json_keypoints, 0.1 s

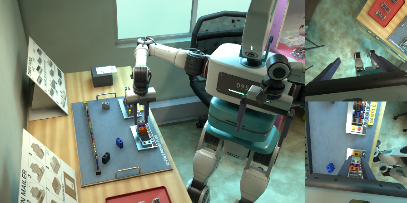R 246 -404 74, 0 0 -100, -72 70 0, 37. L 350 130 314, 0 0 -100, 0 -100 0, 128. Base. Camera 1253 233 1035, -71 -40 -58, -51 86 2
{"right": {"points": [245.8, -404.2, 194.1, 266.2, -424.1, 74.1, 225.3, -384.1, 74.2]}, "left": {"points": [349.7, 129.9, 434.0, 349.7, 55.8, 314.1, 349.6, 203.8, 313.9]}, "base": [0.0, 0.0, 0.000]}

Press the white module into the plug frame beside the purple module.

{"right": {"points": [245.6, -404.1, 183.1, 262.7, -420.7, 63.1, 228.7, -387.5, 63.1]}, "base": [-0.3, 0.0, 0.000]}
